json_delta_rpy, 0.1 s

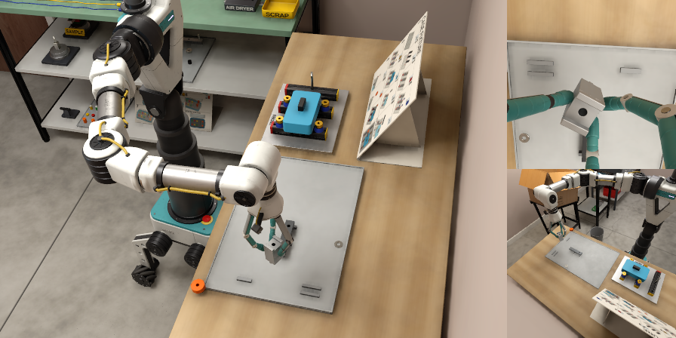R 583 -473 142, 1 0 -100, -95 32 -1, 26, tips 0 -30 200, 12 8 200, -12 8 200. Base. Camera 1021 -1274 1375, -34 60 -72, 91 40 -9

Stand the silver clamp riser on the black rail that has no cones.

{"arm": {"position": {"x": -5.3, "y": 20.7, "z": 5.8}, "rotation": {"roll": 0.0, "pitch": 0.2, "yaw": 3.4}, "grip": 0.06}}
